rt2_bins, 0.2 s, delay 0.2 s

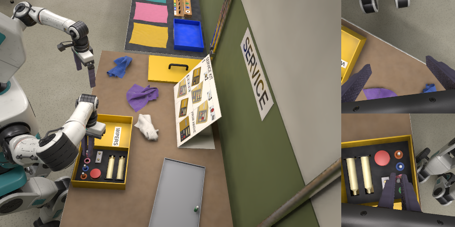R 260 -289 106, -20 -16 -97, -60 80 -1, 13. L 437 55 184, 0 0 -100, 0 100 0, 128. Base. Camera 67 -891 1131, 47 44 -77, 78 -61 13

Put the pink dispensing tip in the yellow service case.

0 128 129 114 128 128 128 237 128 128 128 128 128 128 0 128 128 128
